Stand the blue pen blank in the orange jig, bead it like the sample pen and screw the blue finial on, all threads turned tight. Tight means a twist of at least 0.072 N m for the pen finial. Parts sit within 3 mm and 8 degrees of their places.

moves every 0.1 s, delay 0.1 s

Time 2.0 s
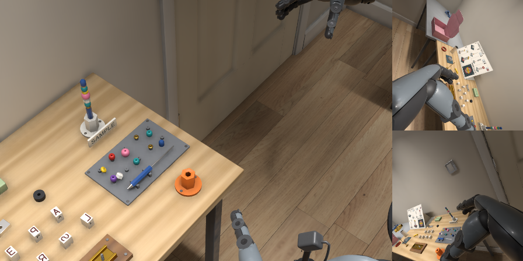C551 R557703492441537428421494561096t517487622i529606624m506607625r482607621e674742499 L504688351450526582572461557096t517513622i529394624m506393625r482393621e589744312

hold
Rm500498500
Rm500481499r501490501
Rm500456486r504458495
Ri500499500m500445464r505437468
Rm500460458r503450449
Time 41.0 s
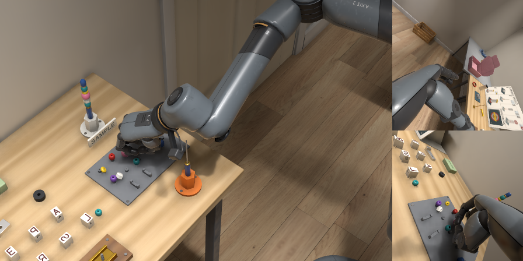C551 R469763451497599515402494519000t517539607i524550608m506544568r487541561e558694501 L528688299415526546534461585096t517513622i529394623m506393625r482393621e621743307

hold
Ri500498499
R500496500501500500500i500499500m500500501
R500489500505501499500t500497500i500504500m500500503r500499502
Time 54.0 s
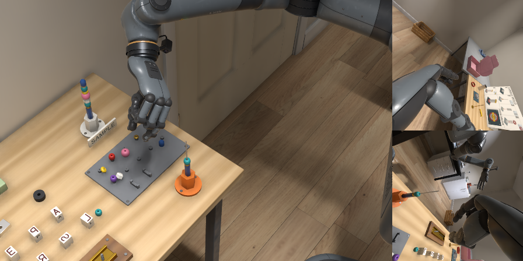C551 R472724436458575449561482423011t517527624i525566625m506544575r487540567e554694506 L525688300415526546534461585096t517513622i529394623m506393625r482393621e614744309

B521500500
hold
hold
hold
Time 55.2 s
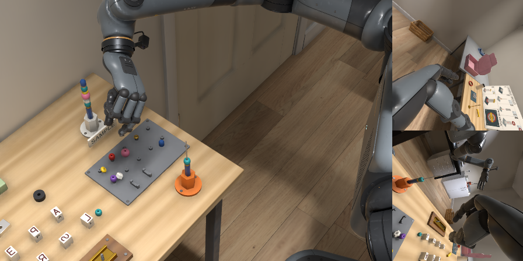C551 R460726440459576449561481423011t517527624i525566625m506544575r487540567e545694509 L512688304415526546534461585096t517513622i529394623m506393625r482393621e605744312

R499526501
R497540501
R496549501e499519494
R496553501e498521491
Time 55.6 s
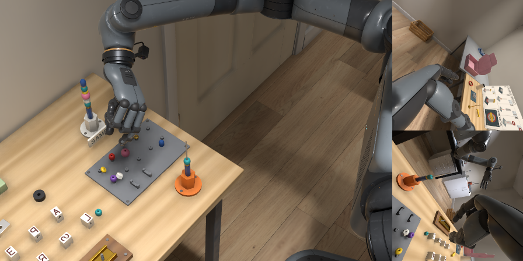C551 R459736440459576449561481423011t517527624i525566625m506544575r487540567e545700508 L512688304415526546534461585096t517513622i529394623m506393625r482393621e605744312

R497551501e499521490
R498544501e499517490
R498534501501501500500
R499519501
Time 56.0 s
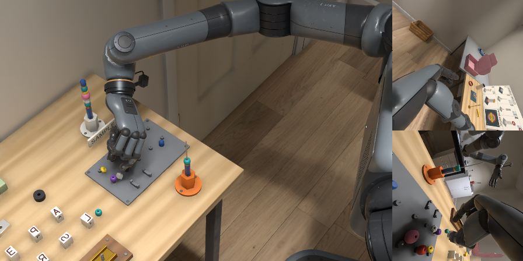C551 R458757440459576449561481423011t517527624i525566625m506544575r487540567e543708503 L512688304415526546534461585096t517513622i529394623m506393625r482393621e605743312

hold
hold
hold
R500506500
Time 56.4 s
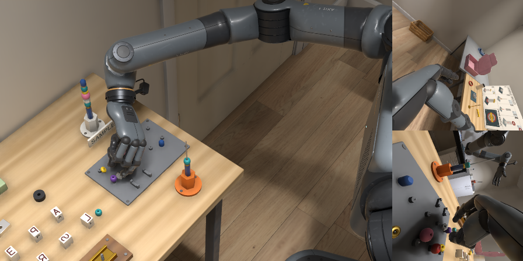C551 R458762441459576450560481422011t517527624i525566625m506544575r487540567e543710502 L512688304415526546534461585096t517513622i529394623m506393625r482393621e605744312

R500512499
R501515499
R501513499
R500508500
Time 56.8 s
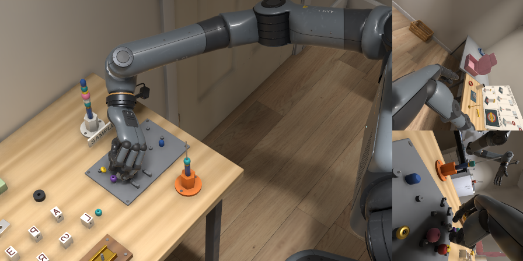C551 R458766440459576450560481422011t517527624i525566625m506544575r487540567e543712501 L512688304415526546534461585096t517513622i529394623m506393625r482393621e605744312

hold
hold
hold
Rt500506500i499495500
hold
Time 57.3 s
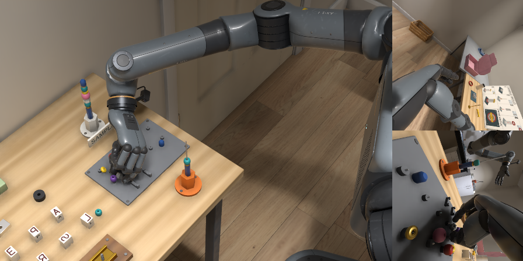C551 R458768440458576450560482422010t516528624i525565625m506544575r487540567e543713500 L512688304415526546534461585096t517513622i529394623m506393625r482393621e605744312

Rt501506500i500494500
hold
Rt501504499i499495499m500500499r500500499
Rt501508498i499492497m500500497r500500497
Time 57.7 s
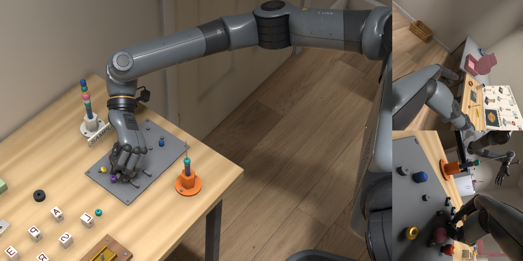C551 R458768440459576450560482422004t516532624i525561626m506544575r487540567e543713500 L512688304415526546534461585096t517513622i529394623m506393625r482393621e605744312

R500497500t501507498i499493497
R500490500t502504498i500496498m500500497r500500497
R500483500501500500500t502503499i500497499m500500497r500500497
R500477500502499499500m500500497
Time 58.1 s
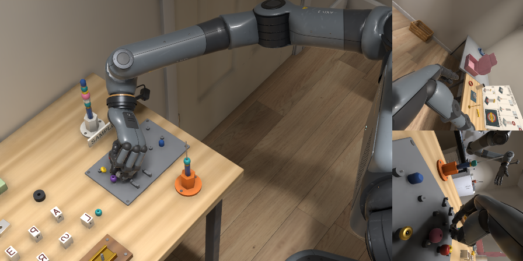C551 R458766440459576450560482422003t516533623i525560625m506544572r487540563e543712501 L512688304415526546534461585096t517513622i529394623m506393625r482393621e605744312

R500469499506499497500r500501498e494478502
R499459498511498493500e489465495
R500452497515497491500
R500450497517497491500
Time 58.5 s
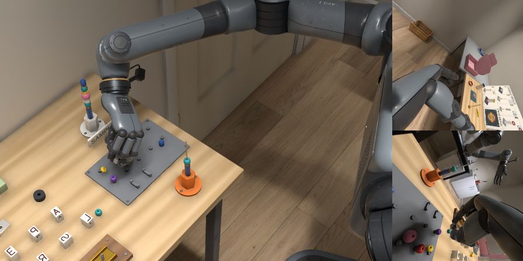C551 R458751440465584459561487422003t516533623i525561625m506544569r487541561e541703501 L512688304415526546534461585096t517513622i529394623m506393625r482393621e605744312

R503453496517498491500
R507459496517498490500t501505498i500495498m500500499
R515467495517497490500t501506498i500494498m500500498r500500499e494469481
R523474493517497490500t501505499i500495499
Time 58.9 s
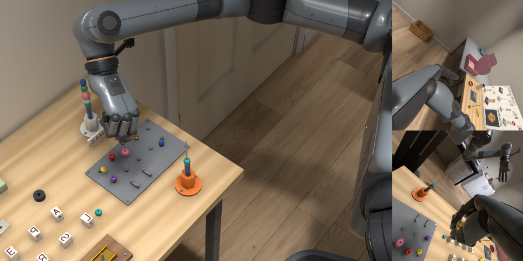C551 R461733439479596480563498422003t516533623i525560625m506544569r487541561e536688493 L512688304415526546534461585096t517513622i529394623m506393625r482393621e605744312

R531483493517498490500t501504499i500496499
R539492493517498490500i499495498
R544497492516497490500t501505499i499494498m500500499r500501499e505486507
R546500491516497490500t501507499m500501498r500501498e504485504
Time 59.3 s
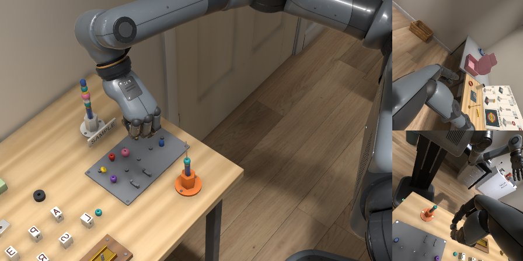C551 R476727437493600505566508425003t516533623i525560625m506544567r487541560e536679492 L512688304415526546534461585096t517513622i529394623m506393625r482393621e605744312

R543501491515497491500t502508498i500493498
R537501493513498492500t502507498m500501498r500500498
R525501496508499494500t502507498m500500498
R511501498r500501499
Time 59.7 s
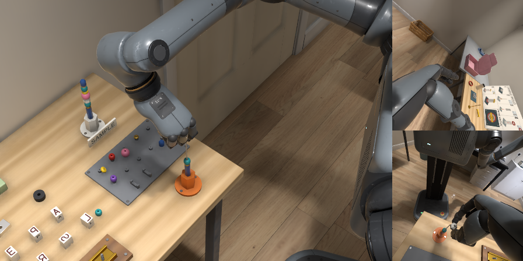C551 R493727434504597525570515430002t516534623i525560625m506545565r487542558e538674493 L512688304415526546534460585096t517513622i529394623m506393625r482393621e605744312

R502500500501500499500t502505499
Rt502503500i500496499m500500501r500500501
Rm500500503r500499502
R500502499499500498500m500499503r500499503
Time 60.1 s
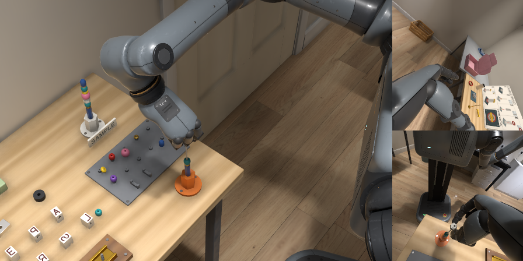C551 R494727434506596527570515430003t516533623i525560625m506545564r486543557e538674493 L512688304415526546534461585096t517513622i529394623m506393625r482393621e605744312

R499506499499500496500t501504499m500499503
R498509500499500495500
R499510500499500496500
R500509500499500497500
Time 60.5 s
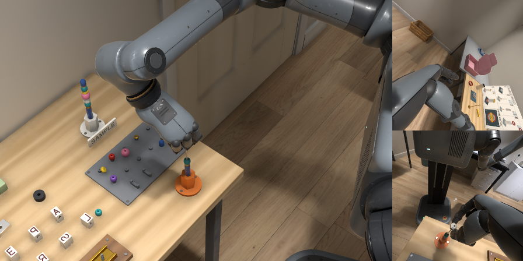C551 R494729434510596526571511430003t516533624i525560625m506544568r487542560e537676491 L512688304415526546534461585096t517513622i529394623m506393625r482393621e605744312

R500508500
R501512500
R501520500e500505501
R501525501
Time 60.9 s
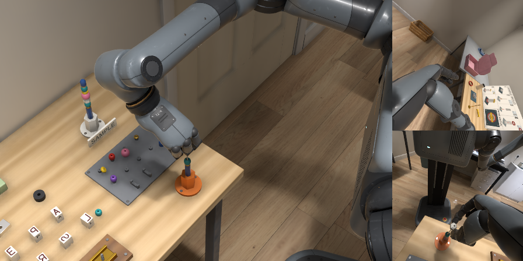C551 R495734434513596525571508430002t516533624i525560625m506544568r487542560e536679491 L512688304415526546534461585096t517513622i529394623m506393625r482393621e605744312

R501526501
R502523500
R501517500
R500510500
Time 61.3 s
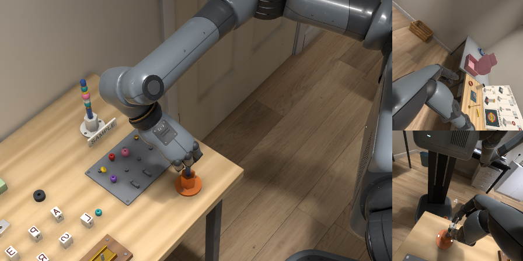C551 R495744434513596525571508430002t516533624i525560625m506544568r487542560e535683491 L512688304415526546534461585096t517513622i529394623m506393625r482393621e605744312

hold
hold
hold
hold
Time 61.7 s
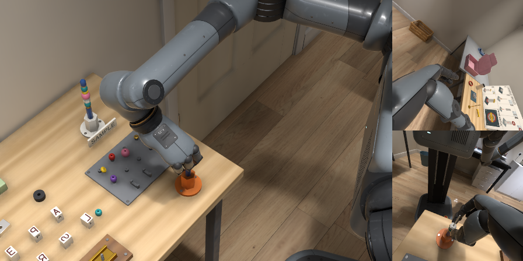C551 R495746434513596525571508430002t516533624i525560625m506544568r487542560e535685491 L512688304415526546534461585096t517513622i529394623m506393625r482393621e605744312

Rt500503500i500499500m500500501r500499501
Rt500492502i501510503m500500502
Rt500477503i503528503m500500504r500499503
Rt501461499i503533500m500500505r500499504
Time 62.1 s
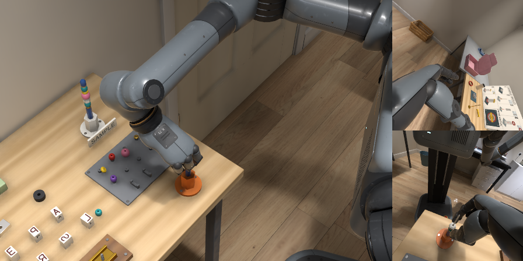C551 R495746434513596525571509430009t516529625i525566627m506544569r487541561e535685491 L512688304415526546534461585096t517513622i529394623m506393625r482393621e605744312

Rt501466497i503532496m500500505r500499505
Rt501475496i502520496
Rt500488497r500500502
hold
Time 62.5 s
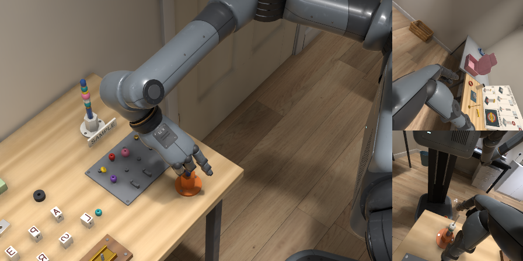C551 R495746434513596525571509430064t517493623i529602625m506543575r487540566e535685491 L512688304415526546534461585096t517513622i529394623m506393625r482393621e605744312

hold
R500498500t500502501i500499500
R500486500t500512502i499494501
R500471500500501500500t500515501i499489501e502485501
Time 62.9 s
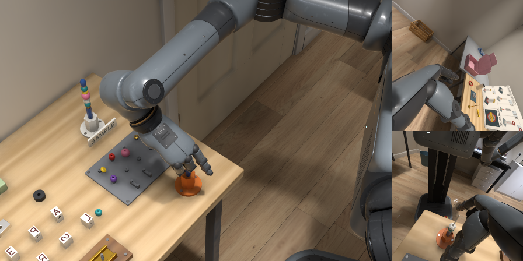C551 R495746434513596525571508430069t517488622i529603625m506544575r487540567e535685491 L512688304415526546534461585096t517513622i529394623m506393625r482393621e605744312

R500458501500502501500i499491499e503478502
R500451501500503502500e506475504
R499457501499507506500i500494493e510476511
R497468502497512509500t500501496i500490486
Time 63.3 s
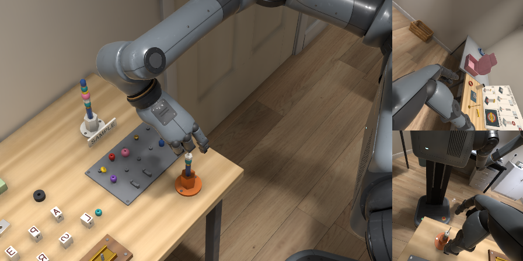C551 R495730434512596524569510428046t517504625i527590625m506544575r487540567e537676493 L512688304415526546534461585096t517513622i529394623m506393625r482393621e605744312

R494482505497515510500t500506491i499489485
R491495507497516511500t500511485i499490491
R489505508496516511500t500510487i499490497
R488511509496515511500t500510492i500494499
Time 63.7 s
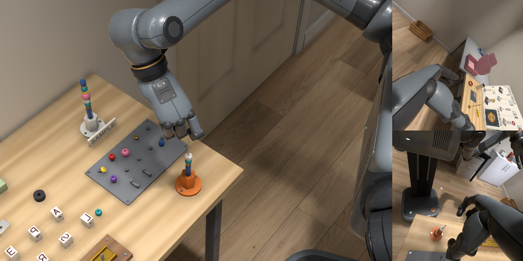C551 R491722436500598519548516414029t517513612i526575610m506544575r487540567e543671501 L512688304415526546534461585096t517513622i529394623m506393625r482393621e605744312

R487516510497515511500t500510497i500494499
R486519511497515511500t500505500i500496500e515500519
R485521511496515512500t500502500e514502518
R485521510496515512500t500501500
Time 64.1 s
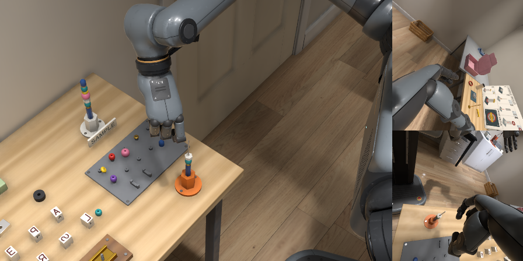C551 R485729440489598515524518405016t517522608i526567609m506544575r487540567e548671510 L512688304415526546534461585096t517513622i529394623m506393625r482393621e605744312

R486522511497515512500t500502500
R485523511497515512500t500503500
R485523510497515512500t500502499i500497499m500500499r500500499
R485523510497515511500t500502500i500499500m500501500r500501500
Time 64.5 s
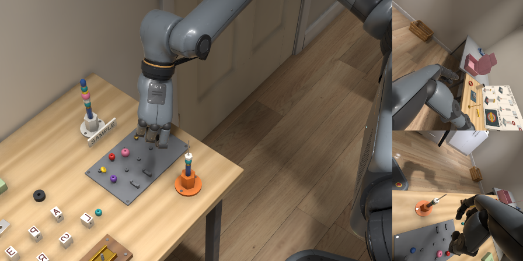C551 R478738445475596515499515401014t517525608i526566609m506544575r487540567e554674516 L512688304415526546534461585096t517513622i529394623m506393625r482393621e605744312

R484523511497515512500t500501499i500499499m500500499r500501500
R484523511497516512500t500501500i500501500m500500501r500500501e507504507
R485523511497516512500
R485522509497515512500
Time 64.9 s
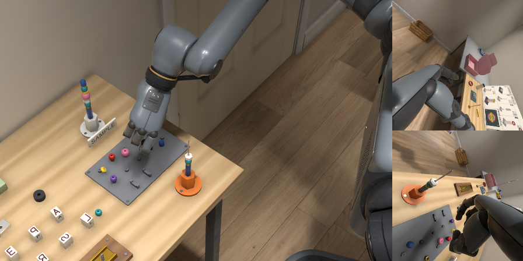C551 R471748450464592518474509404012t517526607i526565608m506544575r487541567e557676520 L512688304415526546534461585096t517513622i529394623m506393625r482393621e605744312

R485523509496514512500
R485524509496515512500
R485524510497516512500
R484523510497515512500m500500499
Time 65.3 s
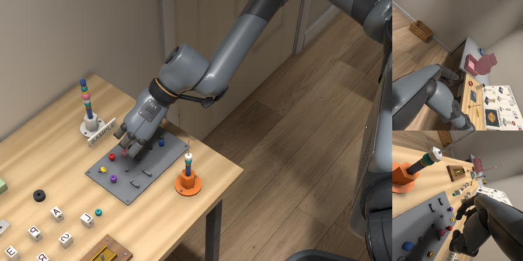C551 R464757453454586523453498412011t517527607i526566609m506544575r487540567e559688523 L512688304415526546534461585096t517513622i529394623m506393625r482393621e605744312

R486520509498513511500
R489516507498511509500
R494509504
R498503502500502502500
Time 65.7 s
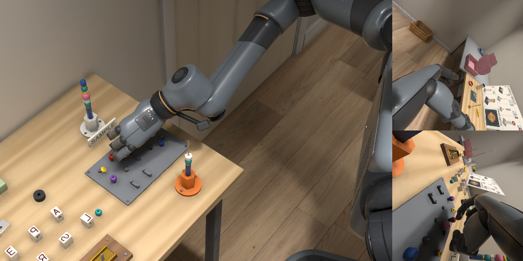C551 R459764457448581528440489421012t517527607i526566609m506544575r487540567e561707523 L512688304415526546534461585096t517513622i529394623m506393625r482393621e605743312

hold
hold
R499506500
R499513500
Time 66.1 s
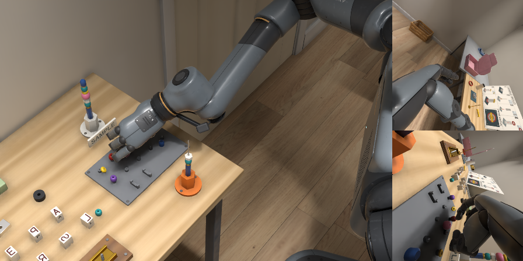C551 R459765457447580529439488422011t517527607i526566609m506544575r487540567e562709523 L512688304415526546534461585096t517513622i529394623m506393625r482393621e605744312

R500516499
R501514499
R500508499
hold
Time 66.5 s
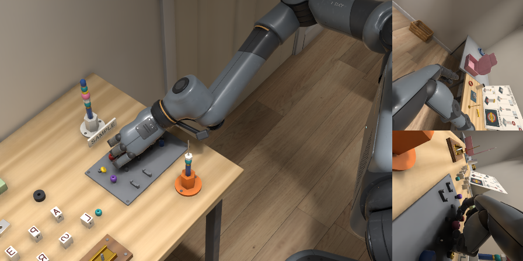C551 R459771457447580529439488422011t517527607i526566609m506544575r487540567e562714521 L512688304415526546534461585096t517513622i529394623m506393625r482393621e605744312

R500500500
hold
Rt500502500i500498500
Rt500505500i500495500
hold
Ri500495500
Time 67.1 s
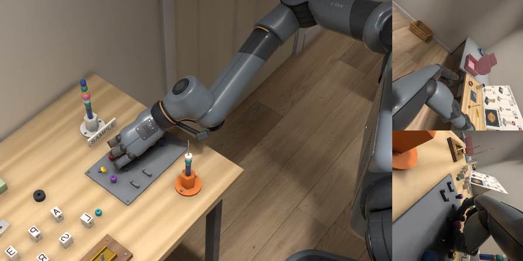C551 R459771457447580529439488422007t517530607i525563609m506544575r487540567e562714521 L512688304415526546534461585096t517513622i529394623m506393625r482393621e605744312

Rt500498500i500499500
Rt501500499i500498499m500500499r500500498
R500499500t501503498i500497498m500500497r500500497
R501493500r500500497
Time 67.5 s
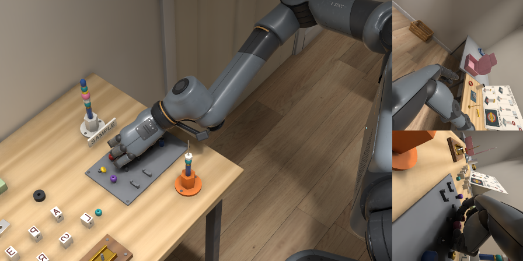C551 R459771457447580529439488422007t518529607i525561609m506544574r487540566e562714521 L512688304415526546534461585096t517513622i529394623m506393625r482393621e605744312

R502486499500501500500t500505499i500496499m500500497r500500497
R509476495500504500500t500504499m500500497r500500497
R518469490500507500500m500500497r500500497
R524464487500510500500t501504499i500495498m500500497r500500497
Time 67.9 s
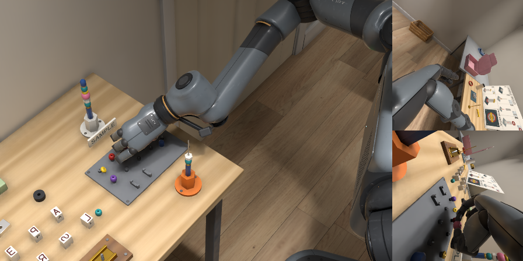C551 R460766456448580530437488423005t517531607i525560609m506544570r487540562e562711522 L512688304415526546534461585096t517513622i529394623m506393625r482393621e605744312

R527462486500511500500m500500497r500500497e498488502
R528460485500512500500m500500497e494484500
R528460485501512500500t501505499m500500497r500501498
R528461484501512499500
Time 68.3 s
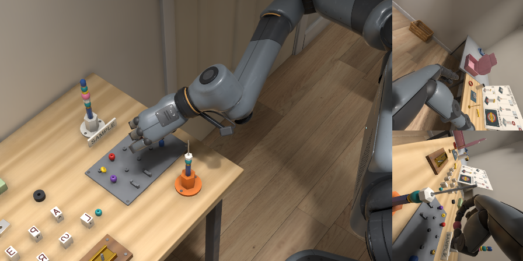C551 R471749450453580537426487434005t517531607i525560609m506544566r487540559e562706523 L512688304415526546534461585096t517513622i529394623m506393625r482393621e605744312

R529462484500512499500
R532466482500512500500m500501498r500501499
R534472481501512500500
R532482482501511499500e479495481
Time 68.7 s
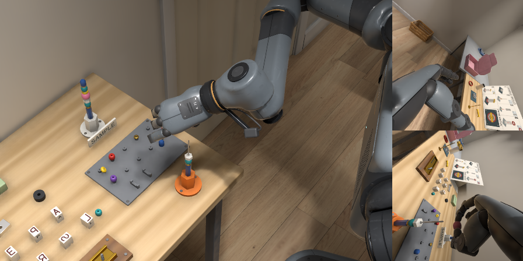C551 R486732443461580546415488449005t517531608i525560609m506545564r487542557e556702520 L512688304415526546534461585096t517513622i529394623m506393625r482393621e605744312

R527491485501509499500e482497482
R516497491
hold
hold
